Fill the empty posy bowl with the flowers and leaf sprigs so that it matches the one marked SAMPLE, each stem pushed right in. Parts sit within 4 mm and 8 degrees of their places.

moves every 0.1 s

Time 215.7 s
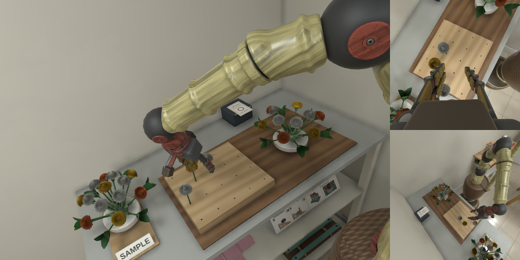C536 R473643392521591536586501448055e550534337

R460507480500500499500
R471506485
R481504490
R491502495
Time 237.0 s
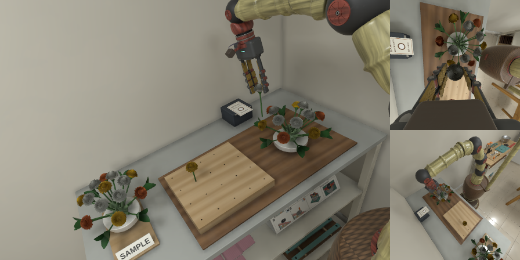C536 R540617461517596480556474421043e572537377

R547487532493504497500
R547493532492504497500
R542504528493503498500
R536515524495503498500
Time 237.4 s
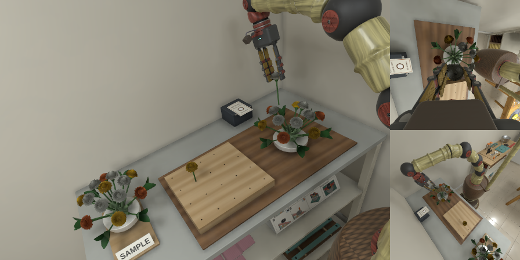C536 R558616473517593469551464422043e577546392

R527528515496502498500
R519538507497502498500
R512542498
R507538492
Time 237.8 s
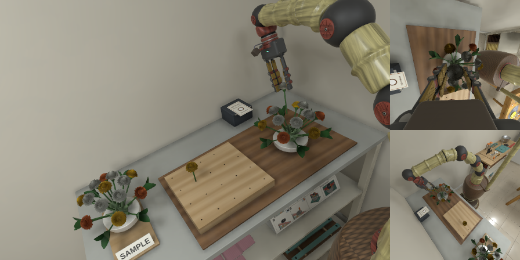C536 R565630476519592464548460422043e580552398

R504526490
R502515491
R501506495
hold
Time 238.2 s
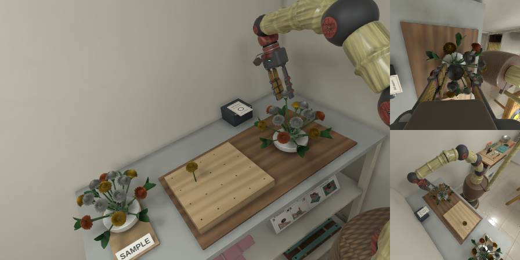C536 R566638472519592465548460422043e580551396

hold
hold
hold
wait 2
R502501498
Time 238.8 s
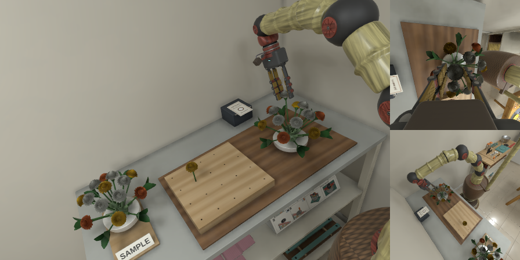C536 R566638473519592465548461422043e580551396

R502503496
R502505495
R501505495
R501506495
